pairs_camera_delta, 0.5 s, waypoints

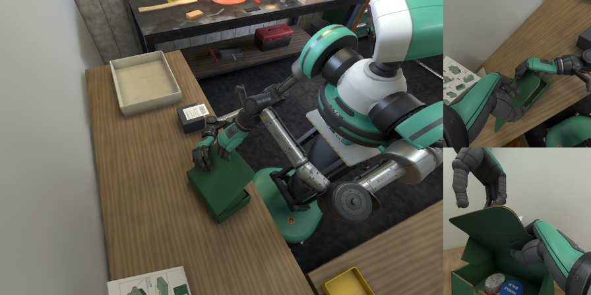R -41 76 830, 24 95 -19, -55 -3 -84, 6, tips 15 36 124, 22 56 126, 4 58 124, -12 59 121, -28 59 109. L 36 3 768, 20 48 85, 92 -39 1, 30, tips 15 -24 125, 21 -69 125, 4 -69 125, -12 -69 121, -27 -72 110. Base. Camera 867, 3 -56 -83

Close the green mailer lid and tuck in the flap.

R: position x=-1 y=+1 z=+2 rotation rx=+0.2 ry=+0.0 rz=+0.0 grip=-6 thumb thumb_x=+1 thumb_y=+22 thumb_z=-9 index index_x=-3 index_y=-20 index_z=-9 middle middle_x=+0 middle_y=-4 middle_z=-2 ring ring_x=+0 ring_y=-2 ring_z=+0 little little_x=+1 little_y=-1 little_z=+0 | L: position x=-9 y=-19 z=+14 rotation rx=-0.1 ry=-7.1 rz=-10.0 grip=+1 thumb thumb_x=+0 thumb_y=+0 thumb_z=+0 middle middle_x=+0 middle_y=+1 middle_z=+0 ring ring_x=+0 ring_y=+0 ring_z=+0 little little_x=+0 little_y=+0 little_z=+0 | base forward=+0 left=+0 turn_left=+0.0
